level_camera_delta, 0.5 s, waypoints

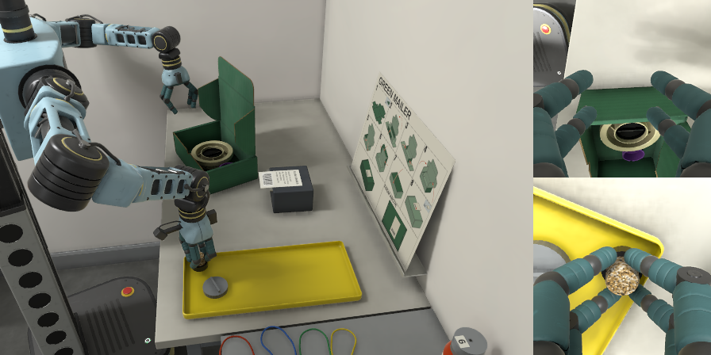R -168 800 785, 0 100 0, -50 0 87, 5, tips 20 -12 131, 19 10 130, -19 13 131, -19 -8 129. L -287 710 1394, 11 99 -6, 88 -7 47, 47, tips 18 31 131, 19 -32 131, -19 -32 131, -19 31 131. Base. Camera 1615, -1 59 81, 100 1 0

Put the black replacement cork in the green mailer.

R500456500500500500495t499509497i500491496m500487494r500508497 L500500500t500500500i500500500m500500500r500501500 B500500500
